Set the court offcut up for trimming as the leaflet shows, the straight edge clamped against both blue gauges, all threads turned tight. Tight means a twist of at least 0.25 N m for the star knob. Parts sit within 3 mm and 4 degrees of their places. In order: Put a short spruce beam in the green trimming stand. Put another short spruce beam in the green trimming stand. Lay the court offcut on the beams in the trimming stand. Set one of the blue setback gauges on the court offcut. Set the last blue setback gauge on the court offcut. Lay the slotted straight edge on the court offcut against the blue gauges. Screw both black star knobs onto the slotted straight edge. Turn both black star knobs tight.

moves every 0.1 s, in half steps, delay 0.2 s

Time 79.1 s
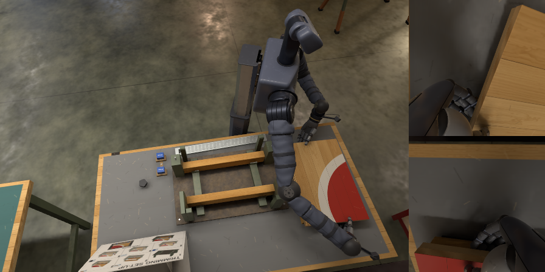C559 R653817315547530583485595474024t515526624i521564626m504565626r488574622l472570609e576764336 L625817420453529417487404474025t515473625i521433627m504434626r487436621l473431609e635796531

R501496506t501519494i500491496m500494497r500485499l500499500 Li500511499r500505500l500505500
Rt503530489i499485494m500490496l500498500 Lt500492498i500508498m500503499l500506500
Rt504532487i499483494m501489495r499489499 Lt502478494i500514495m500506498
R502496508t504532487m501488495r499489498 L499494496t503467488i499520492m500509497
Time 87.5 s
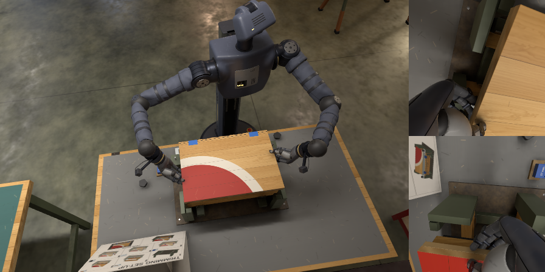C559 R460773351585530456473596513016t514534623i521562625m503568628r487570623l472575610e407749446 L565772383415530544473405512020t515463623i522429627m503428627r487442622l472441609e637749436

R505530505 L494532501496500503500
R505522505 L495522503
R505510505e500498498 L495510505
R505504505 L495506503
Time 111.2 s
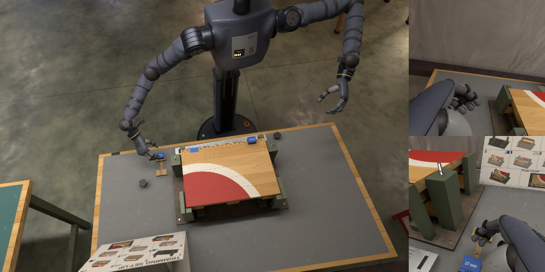C559 R417811410559581508513500401048t515515625i524579625m506579626r490541566l479539559e416744494 L624736426431567472462499593050t515486624i521421625m504421625r487420621l472418610e665687538

R506538501500498502500
R509544502
R506540501498498500500t500504500i500496500m500495500
R506538501t500512500i500488500m500487500
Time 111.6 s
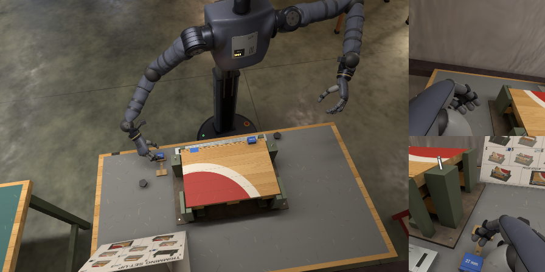C559 R418816410558581509514501401048t515515625i524579625m506579626r490541566l479539559e418747492 L624736426431567472462499593050t515486624i521421625m504421625r487420621l472418610e665687538

R504530501t500512500i500488500
R502516502t500511500i500489500m500494500
Rt500500499i500499500
R500504502t500512496i499494498m500493497r500500499l500500499
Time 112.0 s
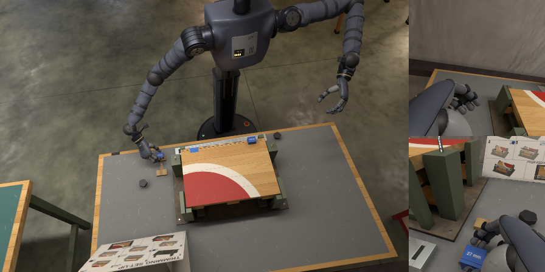C559 R419823410558581508515500401030t515524625i524569626m506569626r490541566l479539559e421750489 L624736426431567472462499593050t515486624i521421625m504421625r487420621l472418610e665687538

Rt502525492i498488496m499487495r500500497l500500497
Rt503533488i497483495m499483493
Rr500500497
Rt503533488i498483495r500500497l501501498
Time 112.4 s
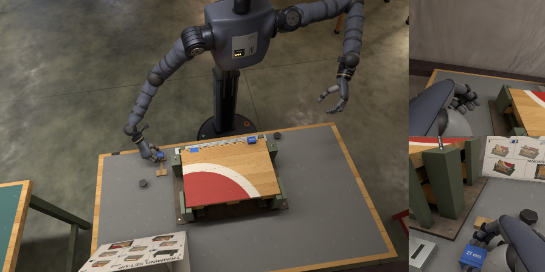C559 R419824410558581508515499401028t516525624i524568625m506567625r490541564l479539558e421750489 L624736426431567472462499593050t515486624i521421625m504421625r487420621l472418610e665687538

Rl501501498
Rr500500497l501501498
R500502500
R500498500t502531489i497484495r500501497l500500498
R500482500e488486513
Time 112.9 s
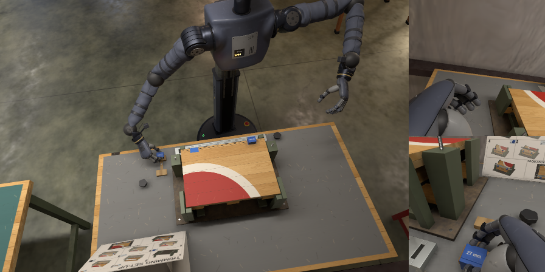C559 R419824410558581508515499401027t516525624i524567625m506567625r490540560l479540554e421750489 L624736426431567472462499593050t515486624i521421625m504421625r487420621l472418610e665687538

R500462500
R506444501t503530489i498485495r500501498l500501498
R517434503
R534426505
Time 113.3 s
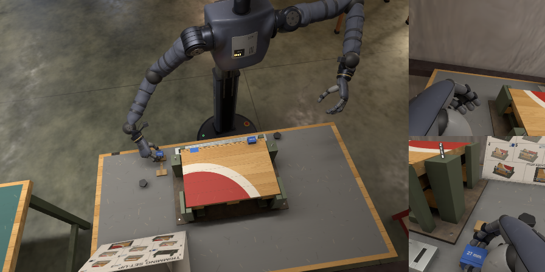C559 R420816410558581508515500401027t515525624i523567625m506567625r490541558l479541552e418746493 L623736426431567472462499593050t515486624i521421625m504421625r487420621l472418610e665687538

R550422506r499501499
R560418506
R562416504
R555416497e478460525
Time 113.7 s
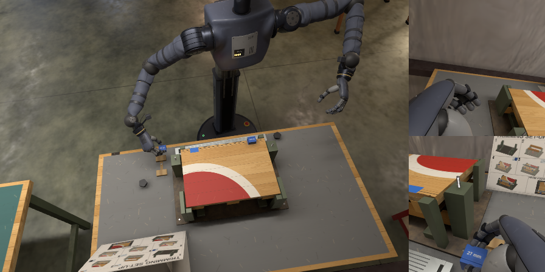C559 R429799411557581508515500401027t515525624i523567625m506567625r490542556l478541551e414740504 L624736426431567472462499593050t515486624i521421625m504421625r487420621l472418610e665687538

R543418489
R529430484
R525444481
R542450477
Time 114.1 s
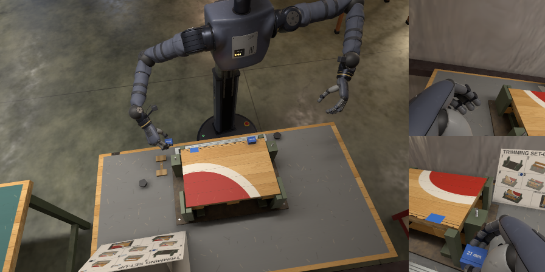C559 R439782409557581508515500401027t515525624i523567625m506567625r489543556l478541551e410732507 L624736426431567472462499593050t515486624i521421625m504421625r487420621l472418610e665687538

R566456472500502500500
R587472474
R598490478
R594504483
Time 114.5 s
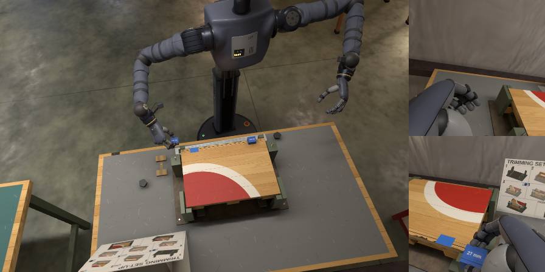C559 R453773404557581508514500401027t515525624i523567625m506567625r489543556l478541551e407729502 L624736426431567472462499593050t515486624i521421625m504421625r487420621l472418610e665687538

R583514485e494504458
R553524491
R524526497
R508518500
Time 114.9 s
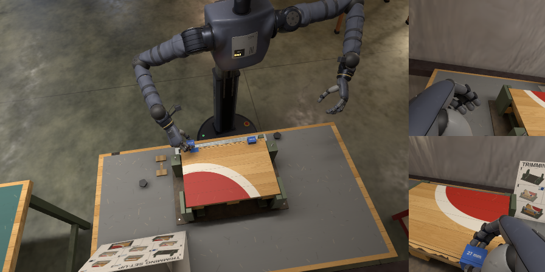C559 R470776401557581508514500401027t515525624i523567625m506567625r489543556l478541551e406730494 L624736426431567472462499593050t515486624i521421625m504421625r487420621l472418610e665687538

hold
hold
hold
R498508498
R499516496500498498500
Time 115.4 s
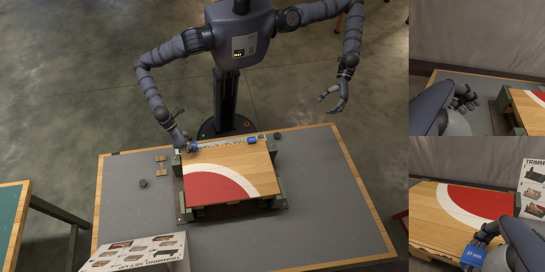C559 R471778401558581508514500401027t515525624i523567625m506567625r489543556l478541551e406731494 L624736426431567472462499593050t515486624i521421625m504421625r487420621l472418610e665687538

R499520496
R499518496500496500500
R501512494500498500500
R501506494
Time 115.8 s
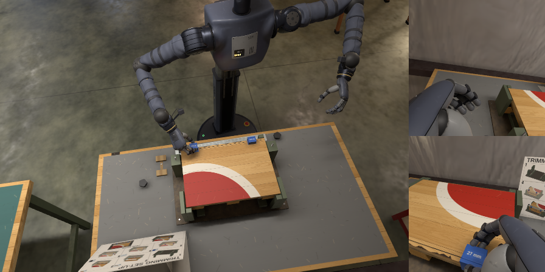C559 R471782400558581508515500401027t515525624i523567625m506567625r489543556l478541551e407732492 L624736426431567472462499593050t515486624i521421625m504421625r487420621l472418610e665687538

R501504496
hold
hold
Rt502531488i499485495
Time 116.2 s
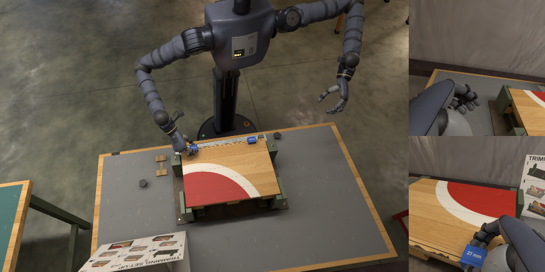C559 R471783399558581509516499401027t515525624i523567625m506567625r489543556l478541551e407733491 L624736426431567472462499593050t515486624i521421625m504421625r487420621l472418610e665687538

hold
Lt500503501i500496501m500498500r500501500
Lt500511501i501490501m500492501r500513496l501505500
R500500500 Lt500520500i502481500m501482501r501531480l504526492
Lt501522498i502481499m502477500r503538456l507542472
Lt501517498m502481499r503525452l505535457
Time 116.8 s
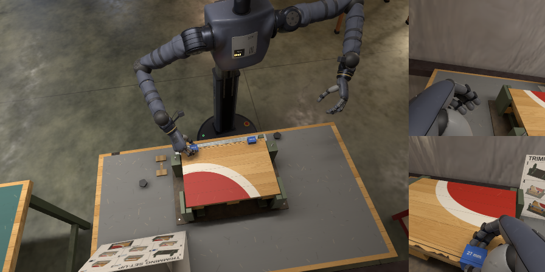C559 R471783399558581509515500401027t515525624i524567625m506567625r489543556l478541551e407733491 L624736426431567472462499593062t514492625i522414626m504416626r487428619l473421610e665687538

Li501492498r502509470l502516461
Ll500502479
Lr500500498l501500494
Lr500500495l501500496
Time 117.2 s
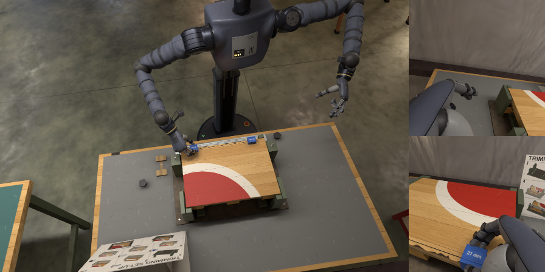C559 R471783399558581509516500401027t515525624i524567625m506567625r489543556l478541551e407733491 L624736426431567472462499593096t515512623i524396625m506394625r490460571l478461566e665687538

hold
Lr500500498l500500498
Lr500500499l500500499
hold
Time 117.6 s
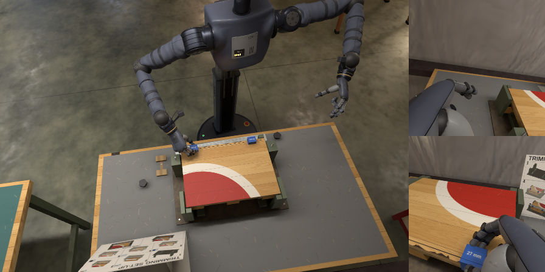C559 R471783399558581509516500401027t515525624i524567625m506567625r489543556l478541551e407733491 L624736426431567472462499593096t515513623i524394624m506394625r490460566l479461560e665687538

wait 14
Rt501520495i499490498m500490497 L480502492501502496500t500488502i500511501m500506500
Rt500503500i500498500m500498500 L456504484503504493500t500483502i500516501m500512500
Rt500499500i500501500m500501500 L431508479504504489500i500514501m500512500
Rt500498500i500503500m500502500 L412512477504506487500t499490500i500505500m500512500
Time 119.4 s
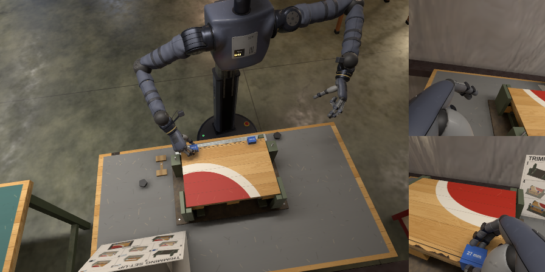C559 R471783399558581509515499401028t515524624i524567625m506568626r489543556l478541551e407733491 L619736424432569474464499593086t516503625i524404625m506399625r490460566l479461560e666690535

Rt500497499i500504499m500504499 L399520484503506485500t500497499i500505500m500505500
R500498500t500495500i500506500m500506500r500499501l500499501 L394530493505506485500t500497500m500505500
R496482499t500492500i500508500m500509500r501497503l501498503 L397536505503504485500t500498500i500501500m500501500
R494464499t500494500r500498506l501498505 L401540514503504485500t500490500i500503500m500505500r500499499l500500498
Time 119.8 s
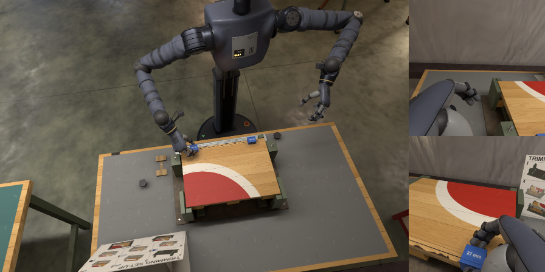C559 R471783399558581509516500401036t515520624i524572625m506572625r490542556l478541551e407733491 L598741421439576480468500595068t515494624i524413625m506410625r490460566l479461560e666706521

R490452500t500497500i499504500l500500504 L409542523502504487500t500499500i500501500m500501500r500499500l500500499
R486446503t500498500i499503500m500503500r500500503l500500503 L417542525502504489500t500494500i500505500m500504500r500500499e471566447
R473444508501498504500t500492500i500509500m500508500r500500502 L432540526502504491500t500505500i500499500m500501500r500500501l500500501
R461450518500498508500i500508500r500500502l500500502 L442536524501504494500i500499500
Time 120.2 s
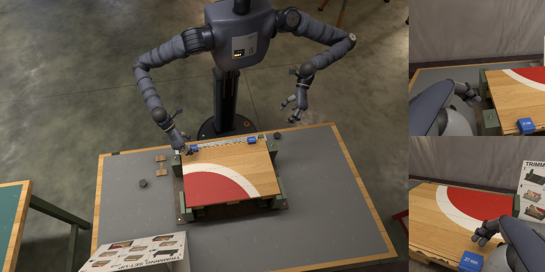C559 R469773399558581509515499401049t515515624i524578625m506579625r490540562l478540556e405729492 L578751425446582483471501596060t515489625i524415625m506413625r490459565l479461559e661722507

R458474543497500515500r500500502 L440544524503504493500
R460502565496500519500r500500502e525516583 L432554526502504491500t500502500
R478530572498500519500r500500502l501500501e548542586 L428566527502504489500
R497548568499500515500r500500502e554544577 L427576523504504489500
